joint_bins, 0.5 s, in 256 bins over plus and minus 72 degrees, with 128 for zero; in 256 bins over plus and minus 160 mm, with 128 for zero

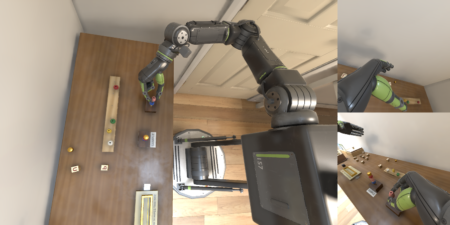R joints -3 70 5 109 111 -58 8, 404 -287 96, -18 67 -72, 97 26 0, 4, tips 15 33 124, 16 60 125, 6 45 63, -10 43 56, -22 42 51. L joints 52 25 -14 92 70 -74 68, 591 108 259, -1 -95 -30, -97 -7 24, 96, tips 15 12 123, 21 -106 124, 4 -106 125, -13 -107 122, -28 -104 102. Torso joints 356. Camera 480 -100 662, -22 -22 -95, -98 5 21

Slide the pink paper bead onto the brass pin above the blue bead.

127 126 127 127 127 129 126 0 128 128 128 128 128 128 128 128 128 128 128 128 128 128 128 128 128 128 128 128 128 128 255 128 128 128 128 128 128 128 128 128 128 128 128 128 128 128 128
